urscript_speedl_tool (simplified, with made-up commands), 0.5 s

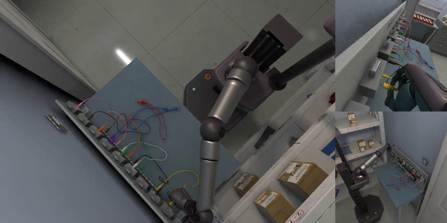R 25 1299 -237, -20 94 -27, -61 10 78, 1, tips 17 35 106, 19 56 108, 6 45 63, -10 43 56, -22 42 51. Base. Camera 1497, 0 99 15, 100 0 0

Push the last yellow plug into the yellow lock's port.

speedl(in_tool([0.005, -0.001, 0.000, 0.01, 0.00, 0.01]), a=5)
rq_move(255)
set_thumb([0.000, 0.000, 0.000])
set_index([0.000, 0.000, 0.000])
set_middle([0.000, 0.000, 0.000])
set_ring([0.000, 0.000, 0.000])
set_little([0.000, 0.000, 0.000])
set_base([0.000, 0.000, 0.000])
